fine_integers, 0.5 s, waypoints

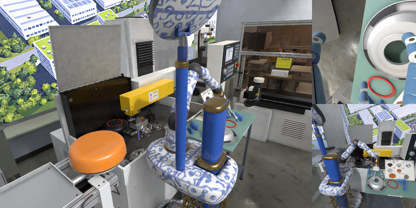R -77 -489 280, -43 0 -90, 85 -34 -40, 142, tips 0 -82 147, 71 41 147, -71 41 147. Base. Camera -473 820 947, 59 -71 -38, -78 -63 -4
-7686,-48929,28049,-23194,-16354,5199,14210,0,-8194,14663,7082,4087,14668,-7085,4090,14667,0,0,0

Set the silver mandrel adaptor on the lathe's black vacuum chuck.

-9224,-50972,25224,-28872,-11504,-208,14210,0,-8180,14669,7068,4079,14675,-7068,4079,14675,41,5,-1
